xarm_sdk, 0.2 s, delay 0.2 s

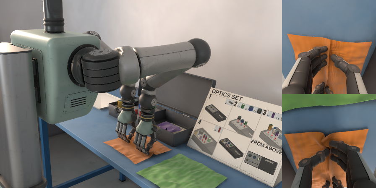R 422 -77 17, -1 0 -100, -100 8 1, 1, tips 0 -7 141, 23 10 144, 0 12 145, -23 9 144. L 437 68 18, -1 0 -100, 100 -8 -1, 7, tips 0 13 145, 23 -13 147, 0 -12 147, -23 -11 147. Base. Camera -415 -899 647, 66 69 -30, 72 -69 2
right.set_servo_cartesian([422.1, -76.9, 16.8, 179.6, -0.1, -94.6])
right.set_gripper_position(5)
right.move_thumb(0.0, -7.0, 141.1)
right.move_index(23.0, 9.7, 144.2)
right.move_middle(0.0, 11.5, 144.9)
right.move_ring(-23.0, 9.4, 144.2)
left.set_servo_cartesian([436.7, 67.6, 18.2, -179.6, 0.2, 85.2])
left.set_gripper_position(48)
left.move_thumb(0.0, 13.2, 144.7)
left.move_index(23.0, -12.6, 146.7)
left.move_middle(0.0, -11.6, 146.9)
left.move_ring(-23.0, -11.4, 146.9)
base.move(0.0, 0.0, 0.0)

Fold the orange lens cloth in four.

right.set_servo_cartesian([426.2, -76.4, 17.4, 179.7, -0.1, -94.6])
right.set_gripper_position(0)
right.move_thumb(0.0, -2.9, 140.1)
right.move_index(23.0, 6.7, 144.7)
right.move_middle(0.0, 7.0, 144.6)
right.move_ring(-23.0, 7.0, 144.7)
left.set_servo_cartesian([440.8, 67.7, 16.2, -179.6, 0.2, 85.3])
left.set_gripper_position(0)
left.move_thumb(0.0, 1.2, 140.4)
left.move_index(23.0, -6.7, 144.5)
left.move_middle(0.0, -5.1, 144.7)
left.move_ring(-23.0, -4.6, 144.8)
base.move(0.0, 0.2, 0.0)
